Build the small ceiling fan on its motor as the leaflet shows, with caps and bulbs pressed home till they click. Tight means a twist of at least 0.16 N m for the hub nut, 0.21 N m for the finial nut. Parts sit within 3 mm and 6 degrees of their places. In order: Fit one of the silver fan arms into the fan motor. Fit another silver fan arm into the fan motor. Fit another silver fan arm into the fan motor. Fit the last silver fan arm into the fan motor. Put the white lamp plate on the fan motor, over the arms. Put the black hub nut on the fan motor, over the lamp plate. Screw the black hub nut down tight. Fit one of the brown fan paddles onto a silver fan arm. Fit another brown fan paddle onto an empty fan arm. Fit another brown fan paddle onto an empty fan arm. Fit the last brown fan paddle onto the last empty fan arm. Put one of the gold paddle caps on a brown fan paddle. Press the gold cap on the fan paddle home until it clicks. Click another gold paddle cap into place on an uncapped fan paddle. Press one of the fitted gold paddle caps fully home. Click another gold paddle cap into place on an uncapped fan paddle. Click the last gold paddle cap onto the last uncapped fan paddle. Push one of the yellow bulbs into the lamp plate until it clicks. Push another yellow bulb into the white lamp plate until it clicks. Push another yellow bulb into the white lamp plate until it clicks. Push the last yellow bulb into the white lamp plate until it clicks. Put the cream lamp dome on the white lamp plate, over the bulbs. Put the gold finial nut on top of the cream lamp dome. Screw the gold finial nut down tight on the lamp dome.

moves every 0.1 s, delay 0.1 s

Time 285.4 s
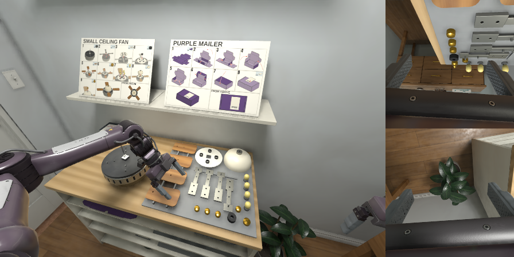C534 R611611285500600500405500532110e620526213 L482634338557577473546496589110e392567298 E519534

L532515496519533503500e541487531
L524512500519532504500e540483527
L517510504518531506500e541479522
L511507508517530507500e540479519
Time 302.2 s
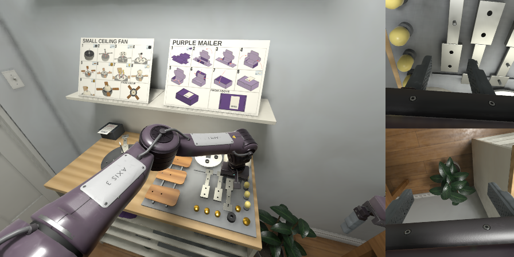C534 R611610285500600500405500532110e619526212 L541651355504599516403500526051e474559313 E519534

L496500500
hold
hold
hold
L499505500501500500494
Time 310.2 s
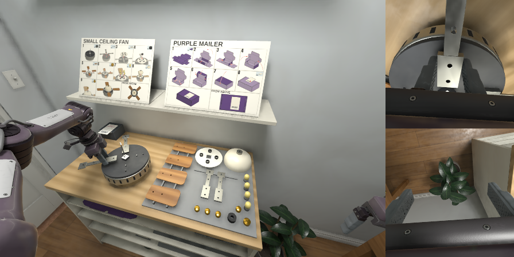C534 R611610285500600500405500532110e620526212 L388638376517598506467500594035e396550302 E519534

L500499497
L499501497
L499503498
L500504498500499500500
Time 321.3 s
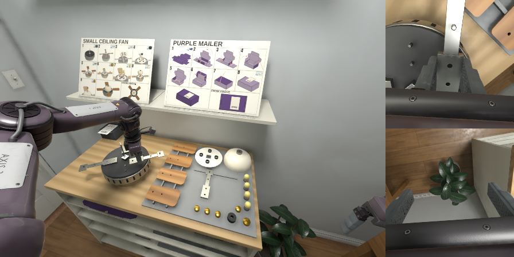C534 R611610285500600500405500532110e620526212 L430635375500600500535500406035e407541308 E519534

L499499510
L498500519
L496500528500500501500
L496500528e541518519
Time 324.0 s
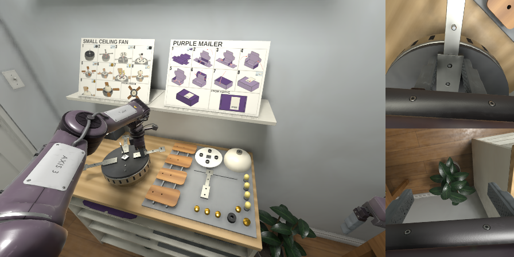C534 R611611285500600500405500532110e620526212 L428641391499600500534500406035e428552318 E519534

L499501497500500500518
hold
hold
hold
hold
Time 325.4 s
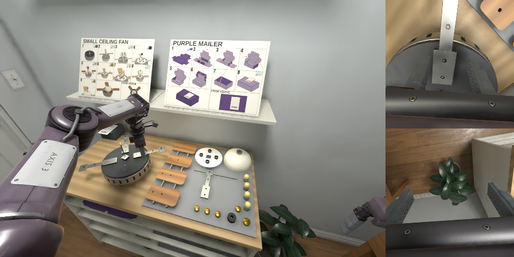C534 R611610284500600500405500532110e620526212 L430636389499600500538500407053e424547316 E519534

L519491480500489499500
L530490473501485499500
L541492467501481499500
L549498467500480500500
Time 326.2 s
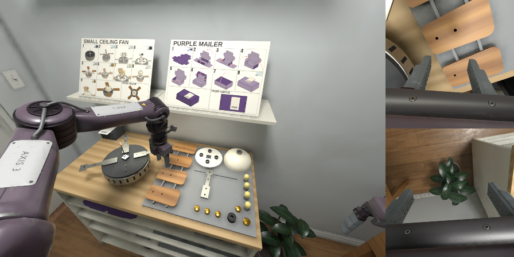C534 R611611285500600500405500532110e620526213 L464634368500600500575500434053e418543314 E519534

L557520480499485500500
L557520482500484499500
L557521483501484499500
L552521485501485499500
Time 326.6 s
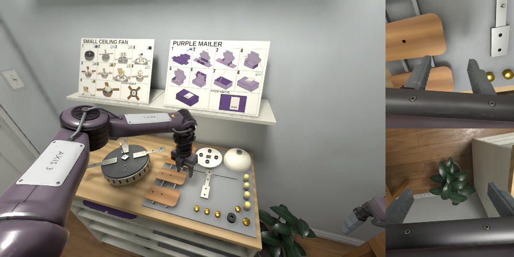C534 R611611285500600500405500532110e620526212 L486642361499600498587500450053e434549319 E519534

L546519487501487499500
L532513491501490500500
L518508494501494500500
L507503497501497499500
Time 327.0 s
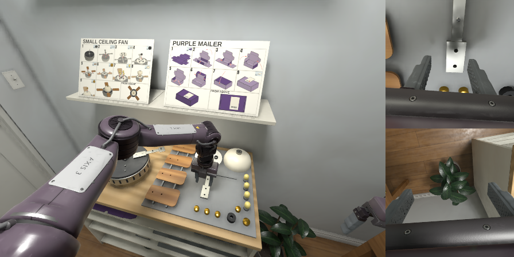C534 R611611285500600500405500532110e619526212 L509651354499600499596500471053e450556319 E519534

hold
hold
hold
hold
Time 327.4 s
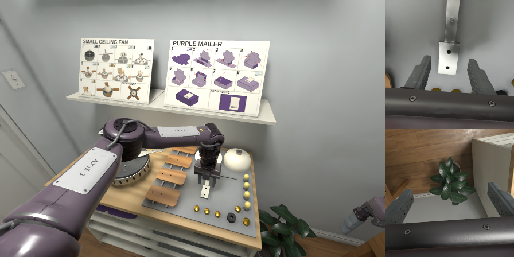C534 R611611285500600500405500532110e620526212 L512652354500600500597500474053e451557319 E519534

hold
L499499500
L498499501
hold
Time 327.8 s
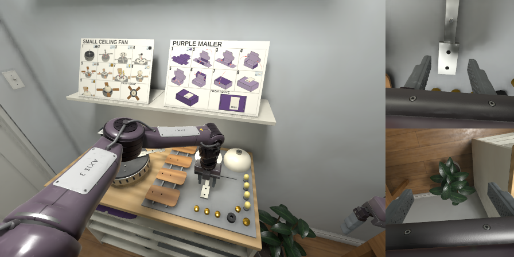C534 R611611285500600500405500532110e619526212 L512652354500600500597500474053e451557319 E519534

hold
hold
L498505499
L498512499
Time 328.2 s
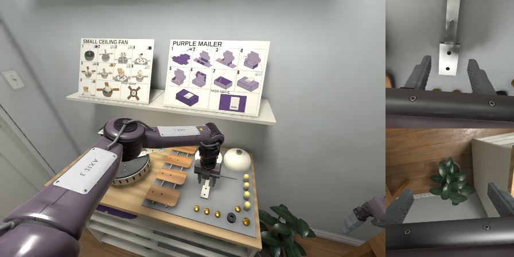C534 R611611285500600500405500532110e620526212 L512652355500600500597500474053e451557319 E519534

L498519499
L498522499
L498520499
L499515499
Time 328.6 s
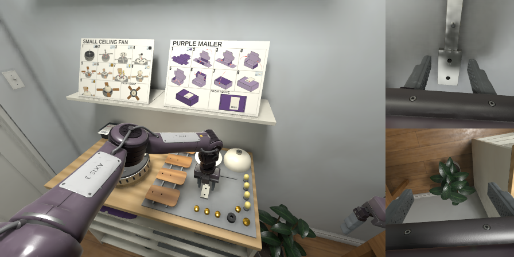C534 R611611285500600500405500532110e620526212 L511661354500600500597500474053e453561319 E519534

L499507499
hold
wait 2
L499500499500499500460
L499500499500499500460
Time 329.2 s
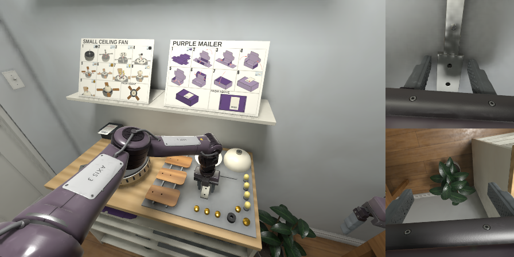C534 R611611285500600500405500532110e620526212 L511664355500600500597500474053e454564319 E519534

L499499499500500500460
hold
L498499499500500500460
L498499499500500500465
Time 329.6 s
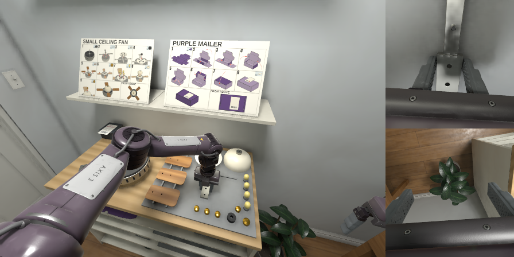C534 R611611285500600500405500532110e620526212 L512664355500600500597500475035e454564319 E519534

hold
hold
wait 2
L499494499
L499487499
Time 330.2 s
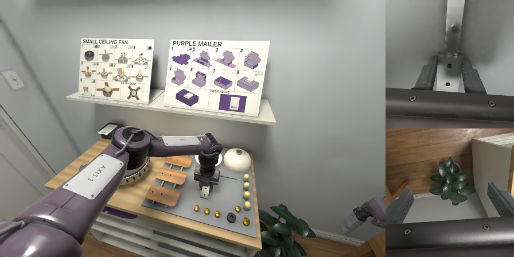C534 R611611285500600500405500532110e620526212 L511664354500600500597500475035e454564319 E519534

L498483499500499500500
L497482499500497500500
L496484500500493500500
L496487500499490500500
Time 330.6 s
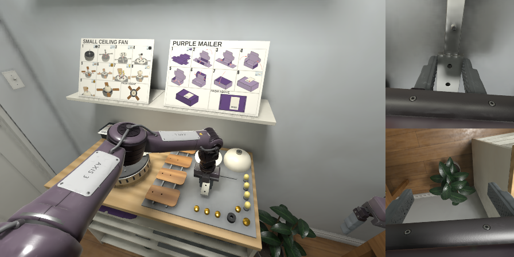C534 R611611285500600500405500532110e620526212 L511657355500600500598500478035e452561319 E519534

L495489500499487500500e499494499
L494489500500485500500e499491501
L493489500499482500500e499491500
Re499497503 L492489501499480500500e497490500
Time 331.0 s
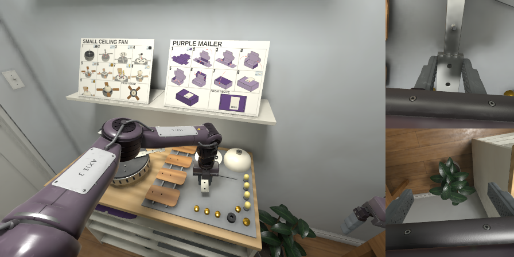C534 R611611285500600500405500532110e620526212 L509652355500600499600500499035e450557319 E519534

Re499499504 L490489502499476500500e495491500
L489488501499472499500e491495500
L487487502499469499500e489494500
L485488503499466500500e488494501
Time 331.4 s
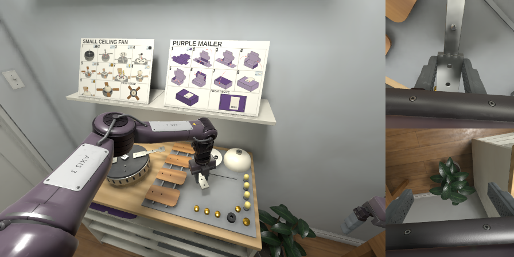C534 R611611285500600500405500532110e619526212 L506648356501600498595500532035e446553320 E519534

L483488503499464500500e487493500
L482488503499464499500e485492499
L479489504500464499500e483496498
Re499499503 L478489505500463500500e483495498
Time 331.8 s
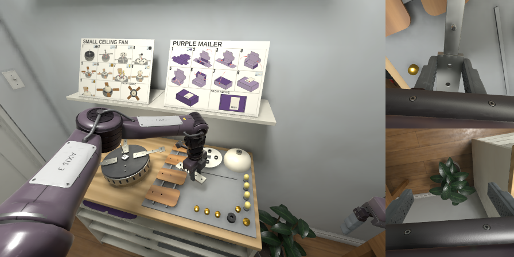C534 R611611284500600500405500532110e620526212 L498642358504600498559500581035e439550319 E519534

L476490505499463500500e484497498
L475490506500464499500e483493497
L473493506500464500500e482495496
L473491506500464500500e484497496
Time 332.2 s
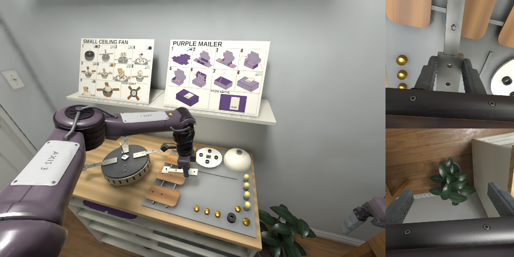C534 R611611285500600500405500532110e620526212 L489639360505600500513500599035e429548318 E519534

L472491506500464500500e484494495
L470491506500463500500e483493494
L468492507500463500500e483498494
L466494507500464500500e485496494
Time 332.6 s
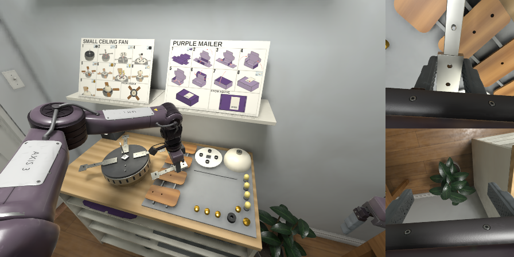C534 R611611285500600500405500532110e620526212 L475635364504600502452500588035e420545315 E519534

L464494508499464500500e487495494
L462495508499464501500
L459496509499463501500
L457497509499463501500e488500494
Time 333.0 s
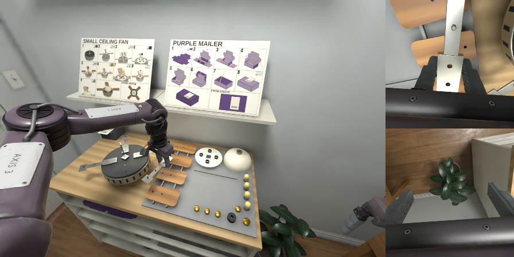C534 R611610285500600500405500532110e620526212 L459633368502600503413500549035e412544312 E519534

L453499509499464501500e490496494
L451499510499464500500
L452500509499467500500
L455502508499471500500
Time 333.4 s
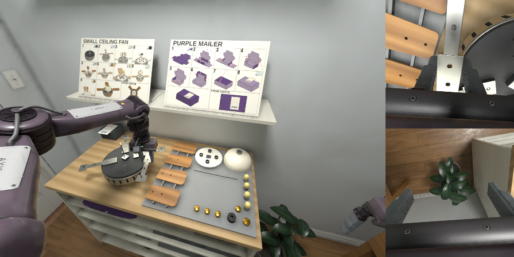C534 R611610285500600500405500532110e620526212 L438633372500600501400500495035e406544308 E519534

L466501506499478500500
L479500503499487500500
L491499501
L498499499500498500500
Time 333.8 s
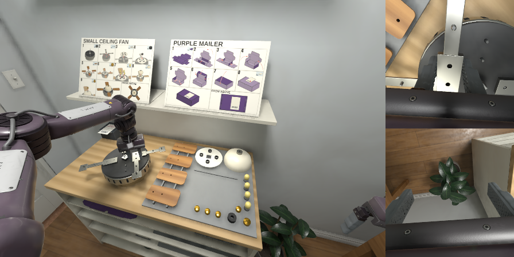C534 R611610285500600500405500532110e620526212 L426634375500600500406500467035e403546307 E519534

hold
hold
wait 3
L501499498
hold
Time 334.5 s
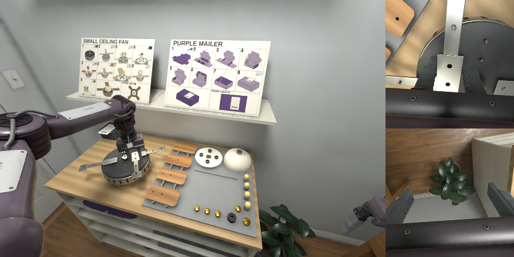C534 R611610285500600500405500532110e620526212 L425634375500600500406500466035e403547307 E519534

hold
hold
L495499493
L489499487
L483500480
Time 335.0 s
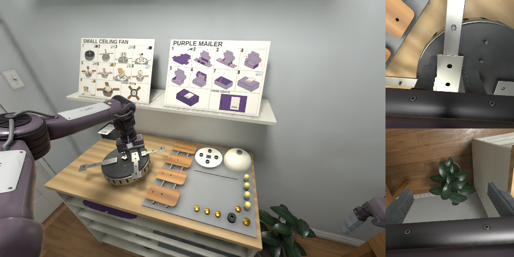C534 R611611285500600500405500532110e620526212 L425634374500600500406500466035e402547306 E519534

L480501476e479500483
L481503479e483500485
L487505484
L493507491
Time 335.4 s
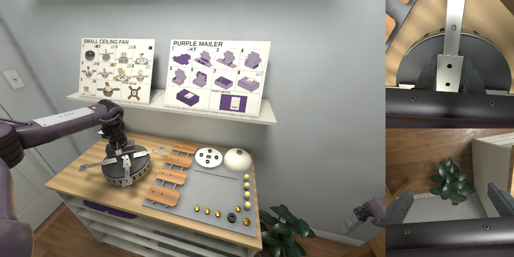C534 R611610285500600500405500532110e620526212 L417635366500600500406500466035e393547299 E519534

L498507496
L500505498
hold
L500499498501500500500
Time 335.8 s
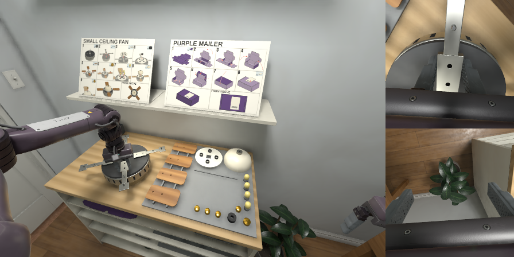C534 R611610285500600500405500532110e620526212 L415638363500600500406500466035e391548297 E519534

hold
L500498499
hold
hold
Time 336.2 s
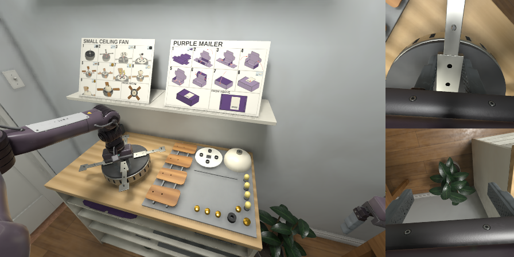C534 R611610285500600500405500532110e620526213 L415638363500600501406500466035e390549296 E519534

hold
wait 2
L500499499
L500500499
L500503499
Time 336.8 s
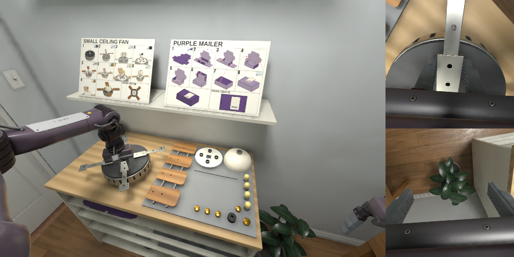C534 R611610285500600500405500532110e620526213 L415638363500600501406500466035e390549296 E519534

L500505499
L500505499
L500505499
L500503499
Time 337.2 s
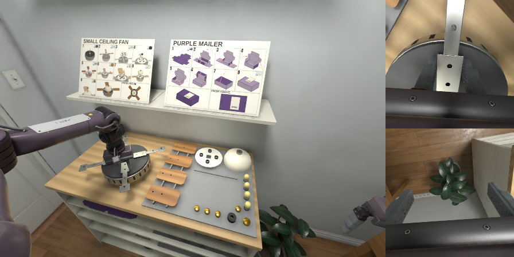C534 R611610285500600500405500532110e620526213 L415640363500600500406500466035e391549297 E519534

hold
hold
L500499499
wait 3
L500499499500500500540
L500499499500500500540
L500499499500500500540
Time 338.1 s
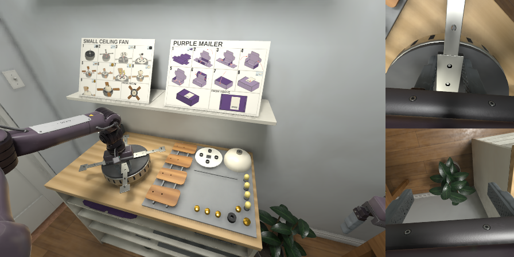C534 R611610285500600500405500532110e620526213 L415641363500600500406500466035e391549297 E519534

L500499499500500500540
L500499499500500500540
L500499498500500500540
L500499498500500500529
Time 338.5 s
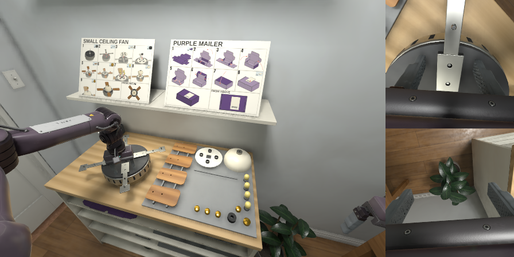C534 R611610285500600500405500532110e620526213 L415641364500600500406500466075e391549297 E519534

hold
hold
hold
L501498499
L501493499
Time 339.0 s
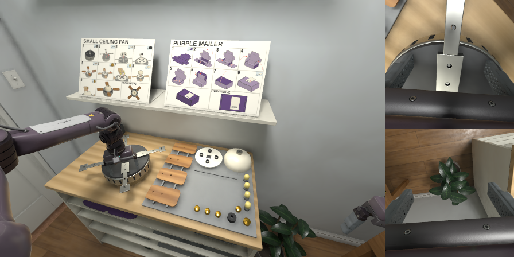C534 R611610285500600500405500532110e620526213 L415641363500600500406500466104e391549297 E519534

L500488499
L500484499501501500500
L501483499500503500500
L503484499499506500500
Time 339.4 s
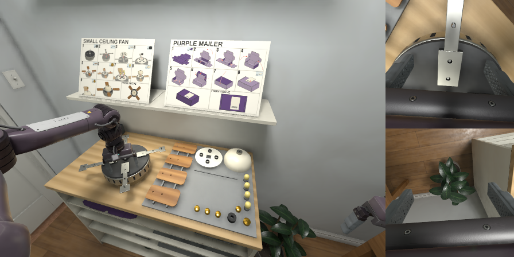C534 R611610285500600500405500532110e620526212 L415638363500600500406500466104e390548296 E519534

L505487500499509500500
L507489500499511500500
L508490500499514500500
L509490500498517500500
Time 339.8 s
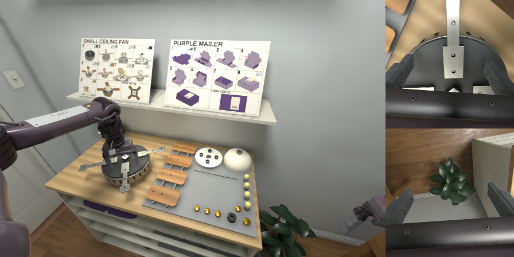C534 R611610285500600500405500532110e620526213 L417631364500600499402500479104e391547297 E519534

L510491500498520500500e514488511
L513492501498523500500e516485511
L514493501497525500500e518488512
L515494501497528501500
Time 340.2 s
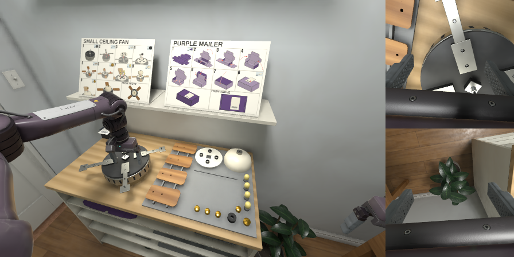C534 R611610285500600500405500532110e620526213 L422627365500600496400500510104e396542301 E519534

L516494502497531502500
L516495502497533502500
L517496503497534502500
L518497503497535503500
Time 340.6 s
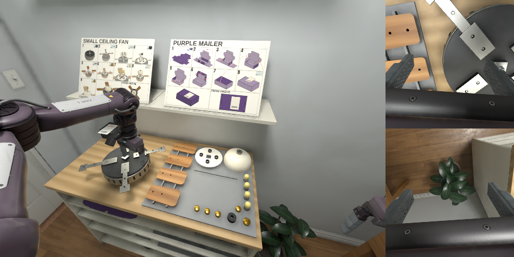C534 R611610285500600500405500532110e620526212 L428625366495600493412500548104e404539306 E519534

L518498504497535503500e528491513
L518499504497535504500
L519500505498534505500
L519502506499534505500
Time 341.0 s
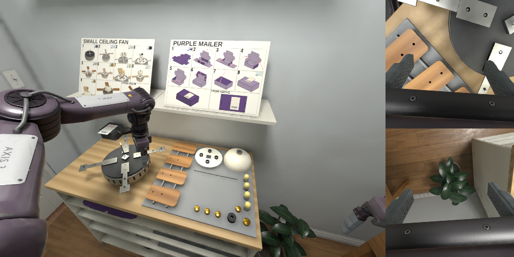C534 R611611285500600500405500532110e620526212 L437625368486599493455500589104e414535310 E519534

L519502507499534505500
L520503507500534505500
L520504507501534505500
L520505509502534505500
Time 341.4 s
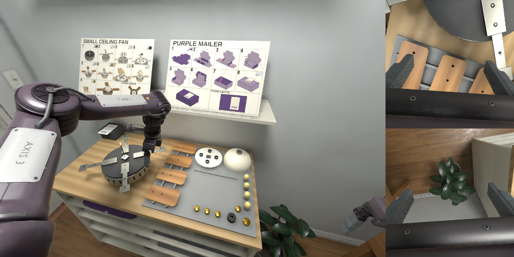C534 R611611285500600500405500532110e620526212 L446626372476597501507500600104e423533313 E519534

L521505509502534505500
L522506509503534505500
L523507511504534505500
L525508512504534504500e504508503
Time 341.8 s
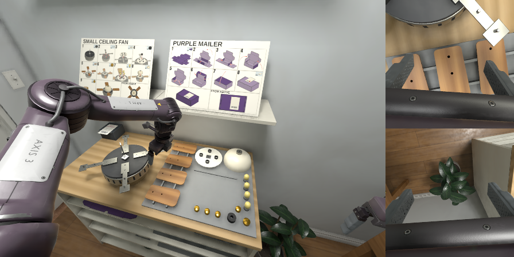C534 R611611285500600500405500532110e620526212 L455629376473595518556500583104e428532314 E519534

L526509512505534504500e496517504
L526510513506534503500e491522504
L528510513506534502500e490522503
L529510514506534501500e492518502
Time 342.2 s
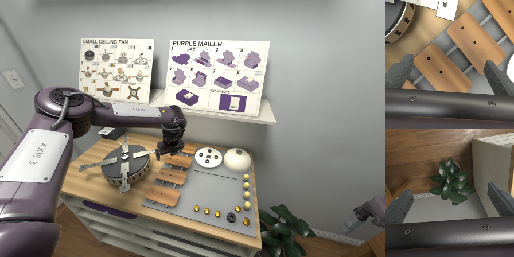C534 R611611285500600500405500532110e620526212 L467633382482591537590500543104e426538316 E519534

L530510514506534501500
L531511514507535500500e495514501
L533512514507535499500e495517501
L533513514506534498500e497520501
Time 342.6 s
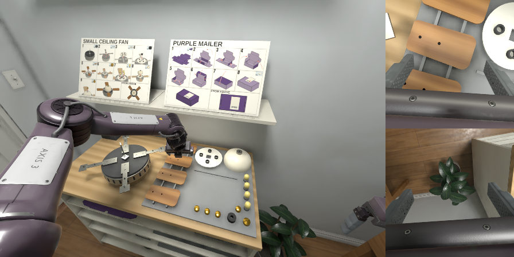C534 R611610285500600500405500532110e620526212 L481638389504587550600501491104e423544316 E519534

L534513514506534497500e502520502
L534514514506535496500e510518504
L534513513505534495500
L531511511504531495500
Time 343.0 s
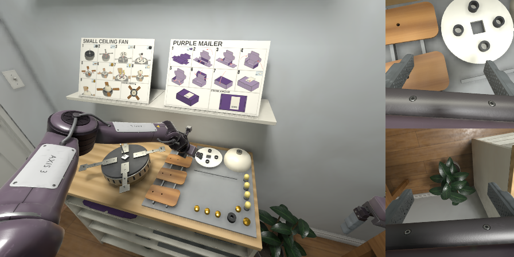C534 R611610285500600500405500532110e620526212 L497644396533582548582501443104e424552317 E519534

L526509508503526496500
L517506505502517497500
L509503502501510498500
L503501500
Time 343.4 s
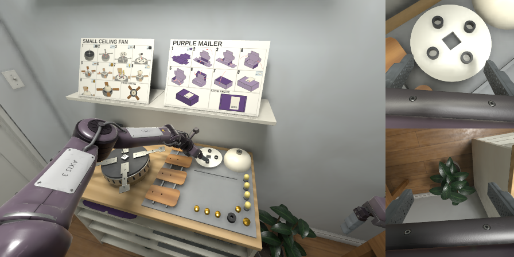C534 R611610284500600500405500532110e620526212 L508649400553577535555500416104e433558319 E519534

hold
hold
hold
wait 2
L498499499
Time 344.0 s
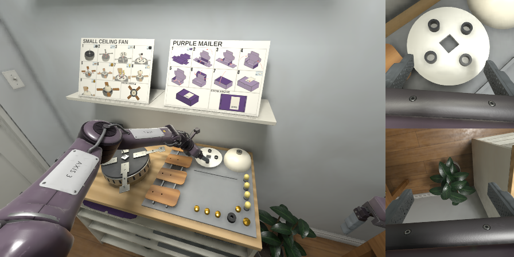C534 R611610285500600500405500532110e620526212 L509649401555577533552500414104e434559319 E519534

hold
hold
hold
L504501502
L509505505
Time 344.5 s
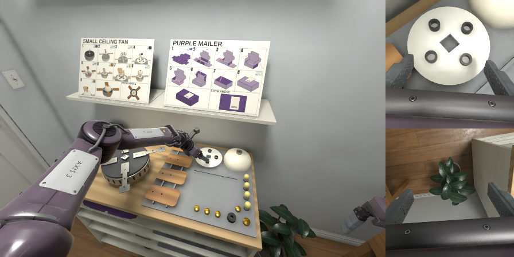C534 R611610285500600500405500532110e620526212 L509649401555577533552500414104e434559319 E519534

L511513506
L509519505
L504519502
L500514499501500499500
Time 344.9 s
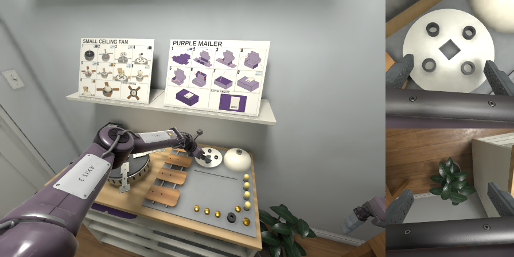C534 R611610285500600500405500532110e620526212 L513655404555577533552500414104e442565319 E519534

L498507498
hold
hold
hold
